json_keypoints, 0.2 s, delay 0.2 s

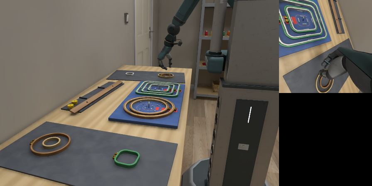R 208 423 98, 33 -31 -89, -29 86 -41, 13, tips 15 33 125, 21 61 125, 4 61 125. Base. Camera -1135 293 400, 92 22 -34, 23 -97 0
{"arm": {"points": [168.4, 460.8, 205.3, 212.5, 408.9, 105.1, 202.9, 437.4, 91.5], "thumb": [15.3, 32.8, 124.5], "index": [21.0, 60.9, 125.3], "middle": [4.3, 60.6, 125.2]}, "base": [0.0, 0.0, 0.000]}

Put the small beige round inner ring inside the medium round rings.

{"arm": {"points": [222.8, 437.7, 211.5, 239.9, 392.0, 100.7, 242.6, 423.5, 92.9], "thumb": [15.2, 32.8, 124.6], "index": [21.0, 61.1, 125.3], "middle": [3.6, 60.6, 125.2]}}
